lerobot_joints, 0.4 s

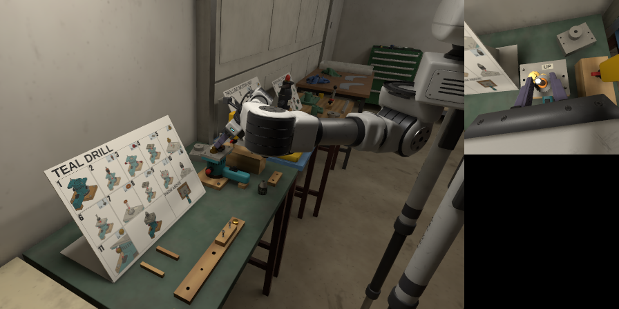R joints -54 95 95 124 125 77 -85, 768 -32 156, 59 8 -80, 15 -99 1, 32. Torso joints 669. Base. Camera 302 756 593, 41 -78 -47, -87 -49 5
{"j1.pos": -54.4, "j2.pos": 95.4, "j3.pos": 95.2, "j4.pos": 124.1, "j5.pos": 125.1, "j6.pos": 76.7, "j7.pos": -84.9, "grip.pos": 29, "t1.pos": 668.8, "forward.pos": 0.0, "left.pos": 0.0, "turn_left.pos": 0.0}

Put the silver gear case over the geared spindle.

{"j1.pos": -54.8, "j2.pos": 98.8, "j3.pos": 90.7, "j4.pos": 123.5, "j5.pos": 119.3, "j6.pos": 77.0, "j7.pos": -82.0, "grip.pos": 29, "t1.pos": 668.3, "forward.pos": 0.0, "left.pos": 0.0, "turn_left.pos": 0.0}
